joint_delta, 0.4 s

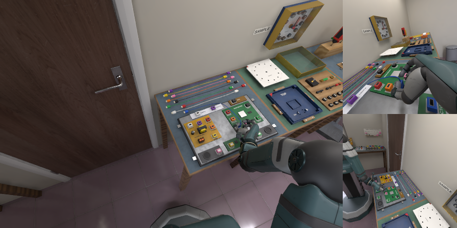R joints -57 52 115 -56 65, 365 542 41, -11 84 -53, 98 18 9, 7, tips 18 31 107, 18 63 108, 6 44 68. Torso joints 640. Base. Head 77 58. Camera -45 240 742, 11 51 -85, 98 -22 0

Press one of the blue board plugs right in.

R500498499503500496t499505500i500495500m500500506 B500500500 E499500
